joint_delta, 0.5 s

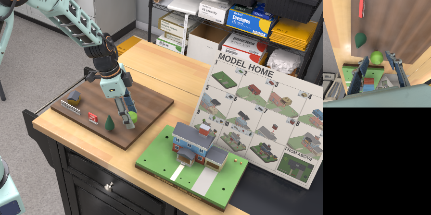R joints -11 26 5 117 -36 30 84, 511 49 64, 25 -20 -95, 64 77 0, 62. Torso joints 420. Base. Camera 53 -676 865, 47 58 -66, 81 -59 6

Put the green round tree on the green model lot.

R500499500501500499500469 B500500500
